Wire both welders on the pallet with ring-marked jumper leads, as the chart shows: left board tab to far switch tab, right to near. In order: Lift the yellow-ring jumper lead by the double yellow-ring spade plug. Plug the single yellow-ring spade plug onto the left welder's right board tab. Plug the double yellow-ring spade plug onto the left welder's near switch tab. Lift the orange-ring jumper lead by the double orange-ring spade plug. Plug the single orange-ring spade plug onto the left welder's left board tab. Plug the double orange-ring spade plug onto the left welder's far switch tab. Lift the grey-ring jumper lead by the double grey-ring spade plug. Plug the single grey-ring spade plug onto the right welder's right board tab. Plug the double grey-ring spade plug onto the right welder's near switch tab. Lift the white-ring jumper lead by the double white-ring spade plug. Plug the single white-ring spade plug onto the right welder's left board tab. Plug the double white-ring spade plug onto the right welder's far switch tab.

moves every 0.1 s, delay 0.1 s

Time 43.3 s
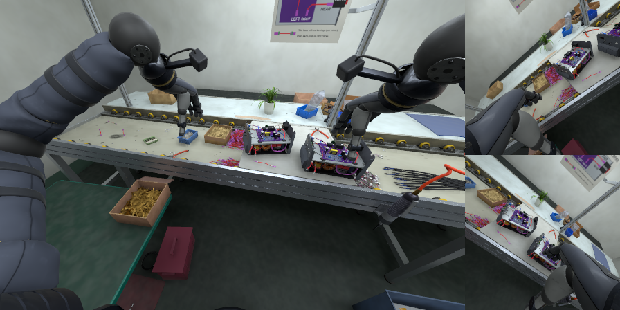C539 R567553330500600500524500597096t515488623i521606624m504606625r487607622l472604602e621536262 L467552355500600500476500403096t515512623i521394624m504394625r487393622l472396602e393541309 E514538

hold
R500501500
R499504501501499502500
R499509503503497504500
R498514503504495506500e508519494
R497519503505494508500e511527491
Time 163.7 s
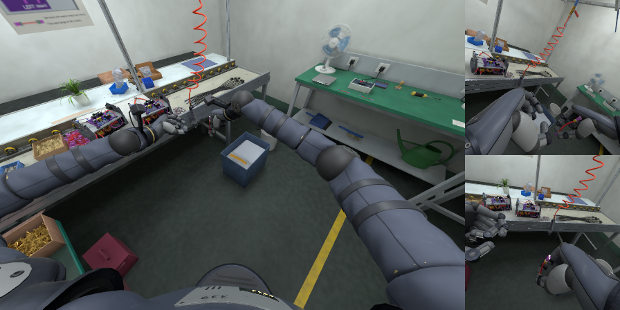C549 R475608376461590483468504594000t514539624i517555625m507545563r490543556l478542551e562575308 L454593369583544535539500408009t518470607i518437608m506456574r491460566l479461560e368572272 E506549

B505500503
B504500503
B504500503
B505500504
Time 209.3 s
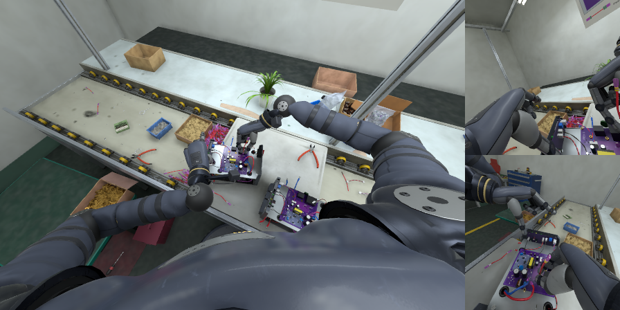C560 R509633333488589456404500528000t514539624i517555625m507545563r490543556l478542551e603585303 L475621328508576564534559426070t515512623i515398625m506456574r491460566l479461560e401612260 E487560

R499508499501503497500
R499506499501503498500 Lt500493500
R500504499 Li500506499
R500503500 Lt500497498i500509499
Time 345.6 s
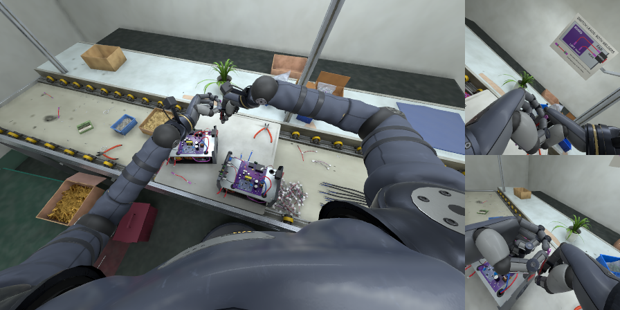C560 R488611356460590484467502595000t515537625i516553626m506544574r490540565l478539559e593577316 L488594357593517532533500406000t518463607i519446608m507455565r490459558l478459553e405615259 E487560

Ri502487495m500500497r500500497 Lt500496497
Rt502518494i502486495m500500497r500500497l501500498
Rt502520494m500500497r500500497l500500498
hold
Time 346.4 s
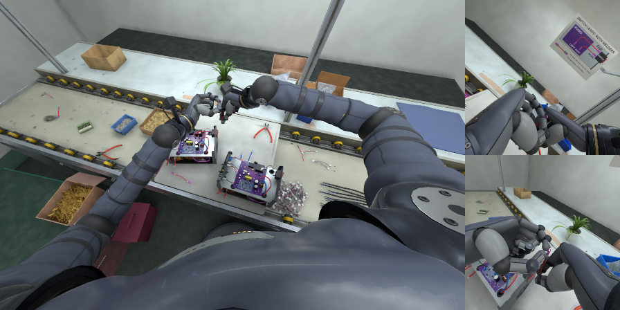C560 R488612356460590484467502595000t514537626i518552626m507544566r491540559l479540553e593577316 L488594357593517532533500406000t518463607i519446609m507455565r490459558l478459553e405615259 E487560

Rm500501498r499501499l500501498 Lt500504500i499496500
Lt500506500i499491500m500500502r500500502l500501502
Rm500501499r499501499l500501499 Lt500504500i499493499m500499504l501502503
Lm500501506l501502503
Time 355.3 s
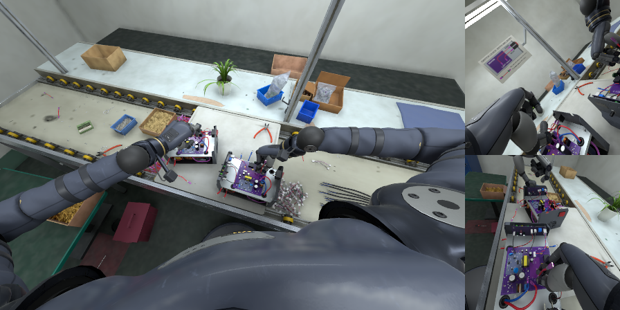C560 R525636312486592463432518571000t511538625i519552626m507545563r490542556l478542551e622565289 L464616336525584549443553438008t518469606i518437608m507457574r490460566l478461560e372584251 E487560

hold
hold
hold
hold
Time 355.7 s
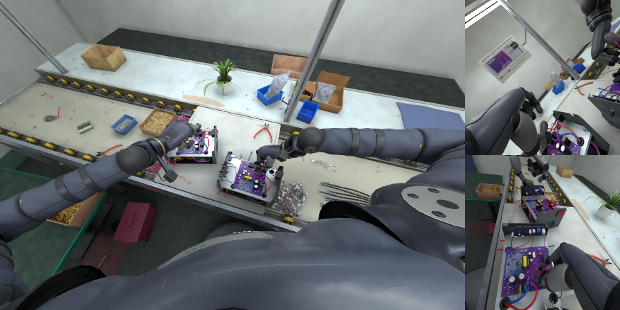C560 R525636312485592463434518573000t511538625i519552626m507545563r490542556l478542551e622565289 L464616336525584549443553438008t518469606i518437608m507457574r490460566l478461560e372584251 E487560

R500501500
R500502500
R500502500
hold
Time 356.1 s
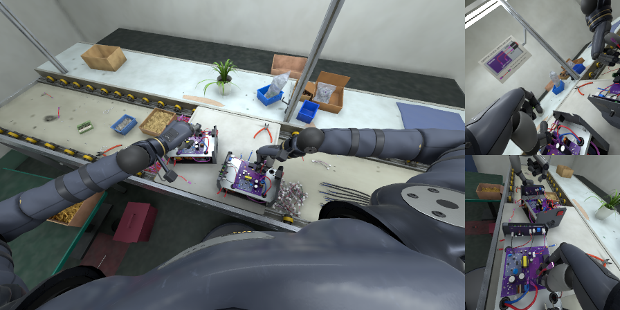C560 R525636312485592463434518573000t511538625i519552626m507545563r490542556l478542551e622565289 L464616336525584549443553438008t518469606i518437608m507457574r490460566l478461560e372584251 E487560

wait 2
R500501500
R500502500
R500502499
R500502499
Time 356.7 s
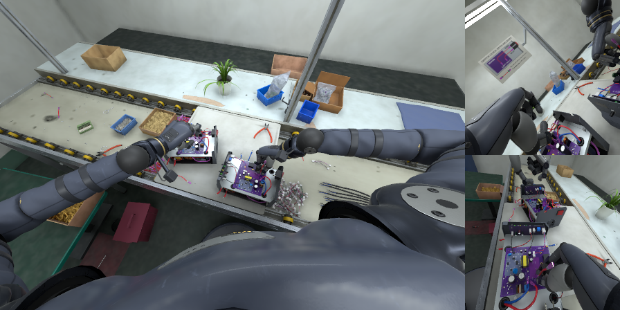C560 R525637312485592463434518573000t511538625i519552626m507545563r490542556l478542551e622565289 L464616336525584549443553438008t518469606i518437608m507457574r490460566l478461560e372584251 E487560

hold
hold
hold
R501501500t505516495i501487495r500501500l500500501
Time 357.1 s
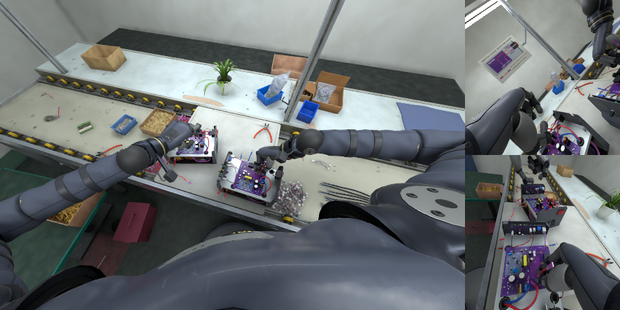C560 R525638312485592463434518573000t511538625i519552626m507545563r490542556l478542551e622565289 L464616336525584549443553438008t518469606i518437608m507457574r490460566l478461560e372584251 E487560

Rt505509497i500494497m500499505r500500503
Rt504500499i498503500m500499508r500498508l501498504
R500500500500499500500t504496499i498506500m500501507l501497507
R500500500500495503500i498505499m500500506r500499503l501498506
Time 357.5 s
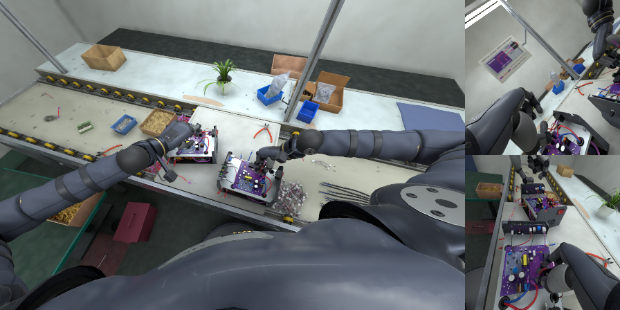C560 R525638312485592463434518573000t513537625i518555626m507544569r490541561l478540554e622565289 L464616336525584549443553438008t518469606i518437608m507457574r490460566l478461560e372584251 E487560

R500500500500490506500t502497499i498504499m500499504r500500502
R501500500501488507500t500499500i498502500r500500502l500500502
R501501500501488507500
R501501500501489507500
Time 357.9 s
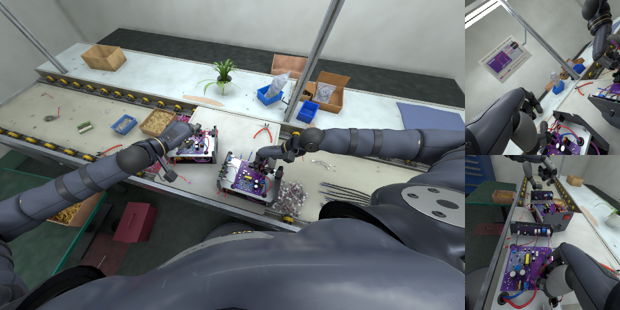C560 R525638312483591462423512562002t515534624i516559626m507544574r490540565l478539559e623565289 L464616336525584549443553438008t518469606i518437608m507457574r490460566l478461560e372584251 E487560

R500500500501489507500t500501500i500499500r500500501
R501501500501488506500
R500501500501489506500
R500500500501493504500
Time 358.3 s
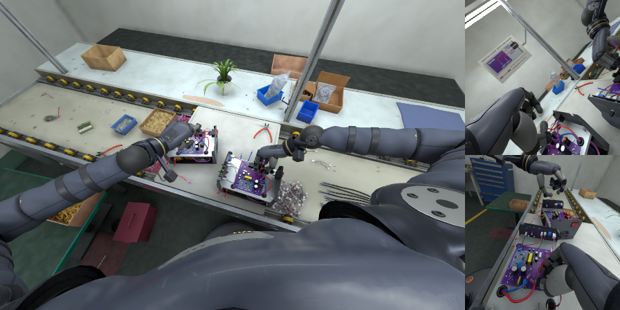C560 R525638312481589460412503548001t515535624i516559626m507544574r490540566l478539560e623565289 L464616336525584549443553438008t518469606i518437608m507457574r490460566l478461560e372584251 E487560

hold
hold
hold
hold
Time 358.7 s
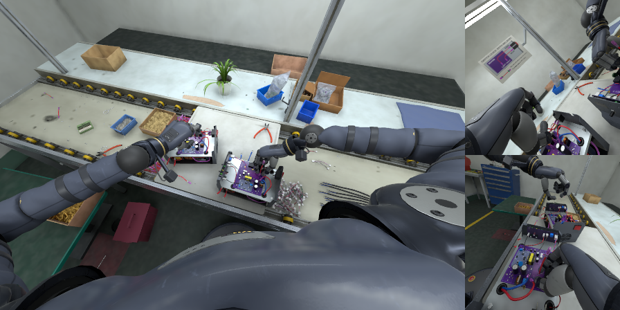C560 R525638312480589459410500544001t515535624i516558626m507544574r490540566l478539560e622565289 L464616336525584549443553438008t518469606i518437608m507457574r490460566l478461560e372584251 E487560

hold
hold
hold
Rt500504500i501494500
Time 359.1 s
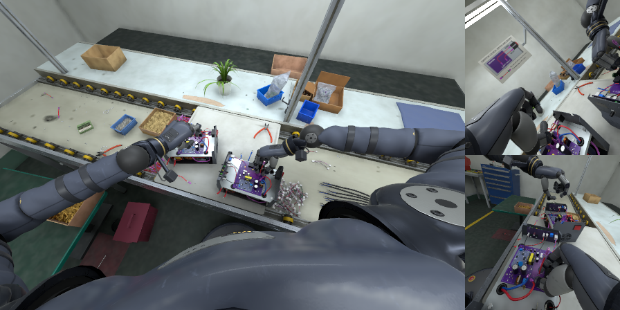C560 R525638312480589459410500544001t515535624i516558626m507544574r490540566l478539560e622565289 L464616336525584549443553438008t518469606i518437608m507457574r490460566l478461560e372584251 E487560

R500500499
Rt500504500i501493499
Rt500502499i500496498
Rt501506498i501492497m500500499r500500499l501500499
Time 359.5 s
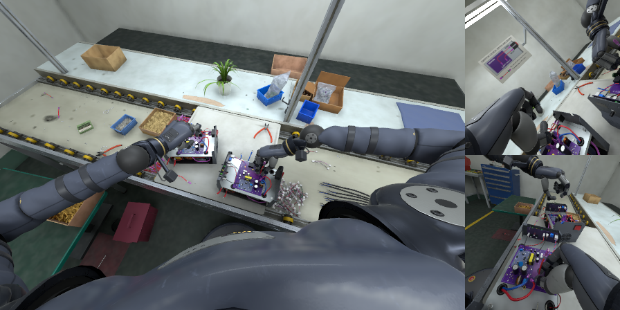C560 R525638311480589459410500544000t515537625i516555626m507544574r490540566l478539560e622565289 L464616336525584549443553438008t518469606i518437608m507457574r490460566l478461560e372584251 E487560

Rt501511496i502488496m500500497r500500497l501500497
Rt501512496i502487496
Ri502487495m500500497r500500497l501500497
Rm500500497r500500497l501501497
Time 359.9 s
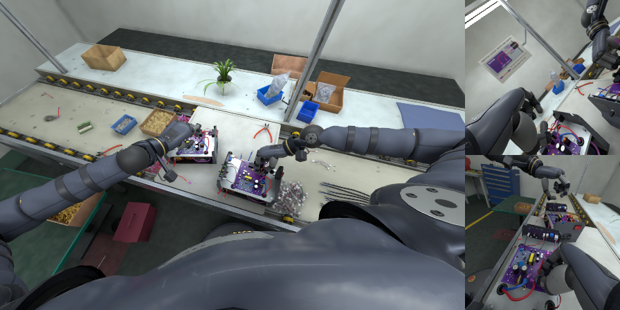C560 R525638311480589459410500544000t515538624i516554626m507544571r490540563l479539557e622565289 L464616336525584549443553438008t518469606i518437608m507457574r490460566l478461560e372584251 E487560

Rm500500497
R500500500i502487495m500500497r500500497l500500498
Rm500500497r500501497l500500498
hold
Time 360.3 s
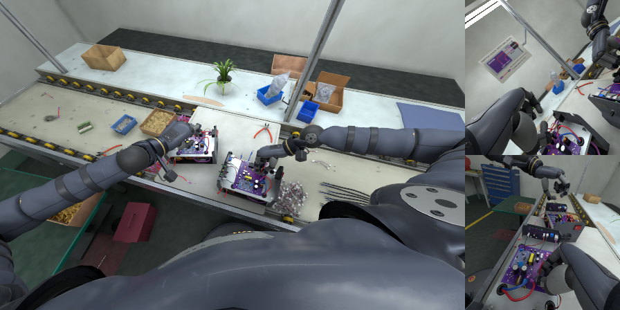C560 R525638311480589459410500544000t514538624i516554626m507544568r490540560l479540554e622565289 L464616336525584549443553438008t518469606i518437608m507457574r490460566l478461560e372584251 E487560

Rm500500497r500501498l500501498
hold
hold
Rm500501498r500501499l500501499
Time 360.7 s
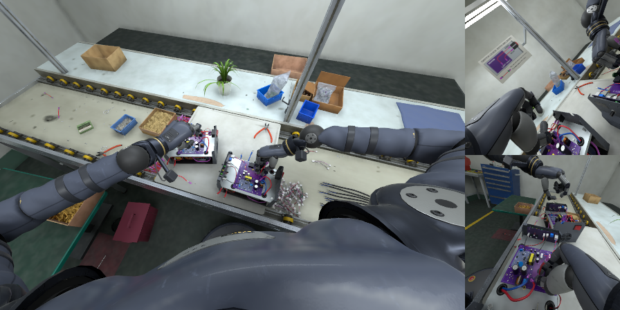C560 R525638311480589459410500544000t514538624i516554626m507544564r490541557l479540552e622565289 L464616336525584549443553438008t518469606i518437608m507457574r490460566l478461560e372584251 E487560

hold
hold
Rr499501499
hold
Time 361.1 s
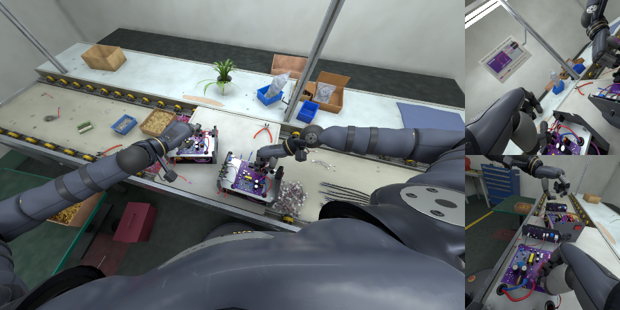C560 R525638311480589459410500544000t514538624i516554626m507545563r490542557l478541551e622565289 L464616336525584549443553438008t518469606i518437608m507457574r490460566l478461560e372584251 E487560

hold
hold
hold
hold
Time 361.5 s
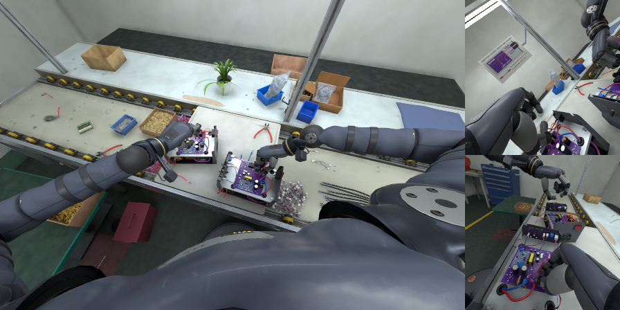C560 R525638311480589459410500544000t514538624i516554626m507545563r489542556l478541551e622565289 L464616336525584549443553438008t518469606i518437608m507457574r490460566l478461560e372584251 E487560

hold
hold
hold
hold
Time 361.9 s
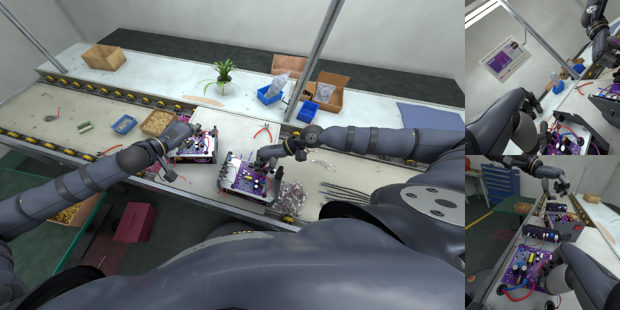C560 R525638311480589459410500544000t514538624i516554626m507545563r489542556l478541551e622565289 L464616336525584549443553438008t518469606i518437608m507457574r490460566l478461560e372584251 E487560

hold
R500501500t503519493i504480492m500500501
R500503500t504527488i506472486
R500505500
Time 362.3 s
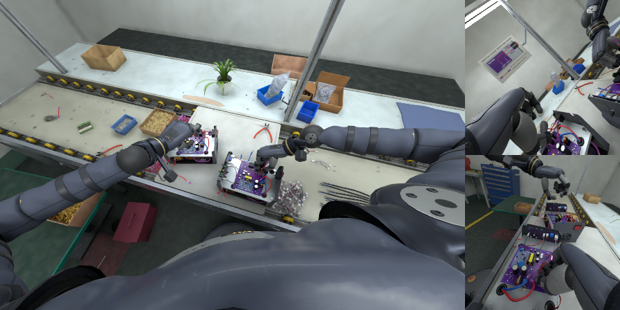C560 R525638312480589460410500544000t515538624i516553626m507545563r489542556l478541551e622565289 L464616336525584549443553438008t518469606i518437608m507457574r490460566l478461560e372584251 E487560

Rt504527487i506472485m500500499
Rr500501500
hold
hold
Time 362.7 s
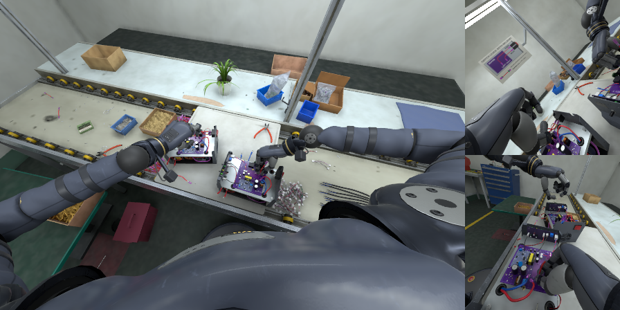C560 R525639312480589460410500545000t515539624i516553626m507545563r490543556l478541551e622566289 L464616336525584549443554438008t518469606i518437608m507457574r490460566l478461560e372584251 E487560

hold
hold
hold
hold
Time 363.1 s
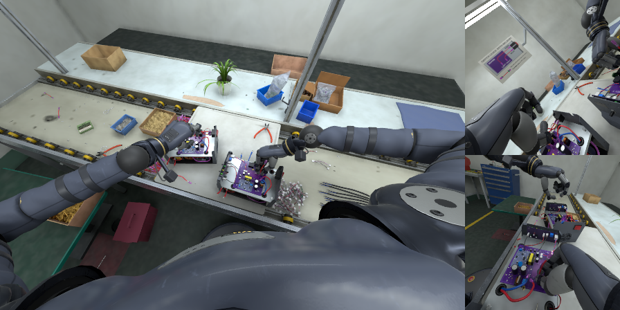C560 R525639312480589460410500545000t515539624i516553626m507545563r490543556l478541551e622566289 L464616336525584549443553438008t518469606i518437608m507457574r490460566l478461560e372584251 E487560

R500505498
R500507498
R500508498
R501509498
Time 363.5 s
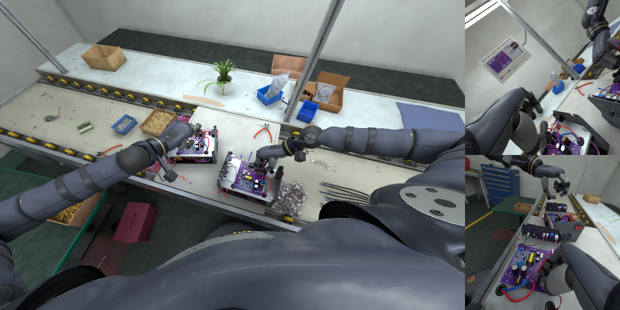C560 R525639312480589460410500545000t515538624i516552625m507545563r490543556l478541551e622566290 L464616336525584549443554438008t518469606i518437608m507457574r490460566l478461560e372584251 E487560

hold
hold
hold
hold
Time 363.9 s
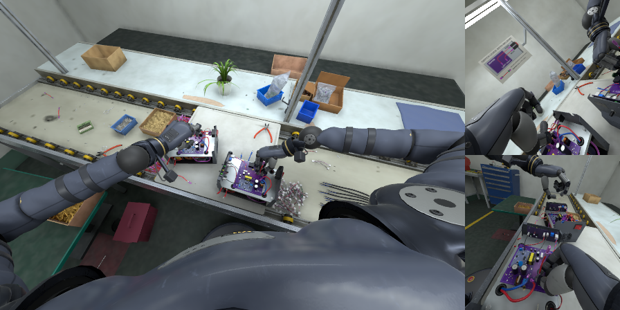C560 R525640312480589460411500545000t515538624i517552625m507545563r490543556l478541551e622566290 L464616336525584549443554438008t518469606i518437608m507457574r490460566l478461560e372584251 E487560

hold
hold
hold
R501509499
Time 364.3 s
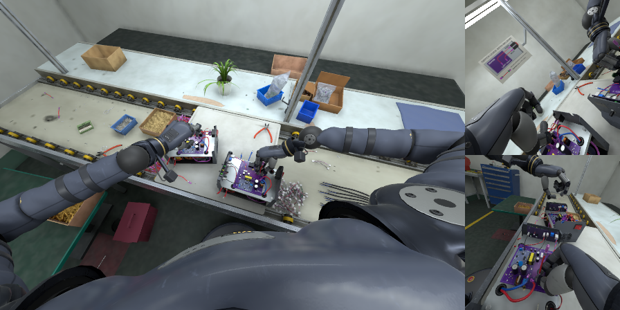C560 R525640312480589460411500545000t515538624i517552625m507545563r490543556l478541551e622566290 L464616336525584549443554438008t518469606i518437608m507457574r490460566l478461560e372584251 E487560

R502510498
hold
R502509498
hold
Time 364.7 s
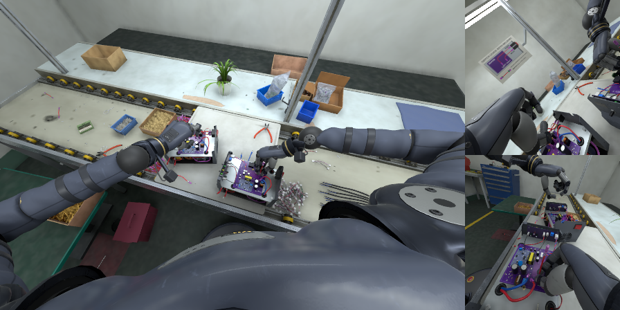C560 R525640312480589460411500545000t515538624i517552625m507545563r490543556l478541551e622566290 L464616336525584549443554438008t518469606i518437608m507457574r490460566l478461560e372584251 E487560

hold
hold
R501506498t502515495i503486494
R501504499t500501500i500499500
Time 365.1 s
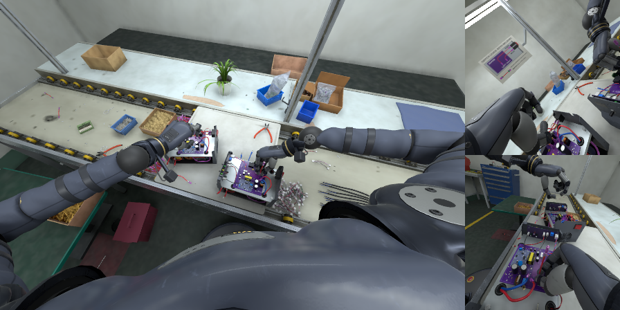C560 R525640312480589460411500545000t515538624i517552625m507545563r490543556l478541551e622566290 L464616336525584549443554438008t518469606i518437608m507457574r490460566l478461560e372584251 E487560

R500502499t500498500i499501500
R500499499t500497500i499502500
R499497499t500496499i499503499
R499496500t500497500i499503499
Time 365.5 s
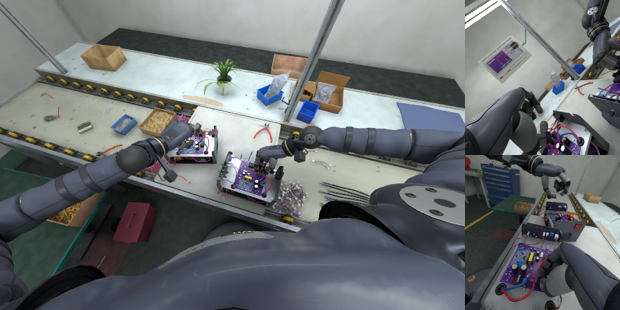C560 R525639312480589459410500545000t515535624i517555626m507545563r490543556l478541551e622566289 L464615336525584549443553438008t518469606i518437608m507457574r490460566l478461560e372584251 E487560

R500497500t500499500
Ri499504500m500499505r500498503l500500503
Rm500499504r500499503l500499503
Rm500499508r500498506l501498506
